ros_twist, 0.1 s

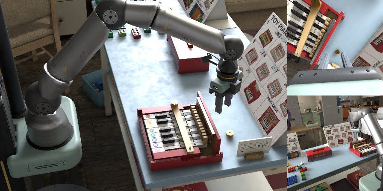R 610 -144 121, 1 0 -100, 83 55 0, 39. Base. Camera 122 -1170 1059, 17 76 -63, 98 -22 -1

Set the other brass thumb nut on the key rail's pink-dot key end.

twist: {linear: {x: 0.085, y: -0.081, z: -0.123}, angular: {x: 0.00, y: -0.02, z: 1.52}}
gripper: {position: 0.039}
cmd_vel: {linear: {x: 0.000, y: 0.000}, angular: {z: 0.00}}
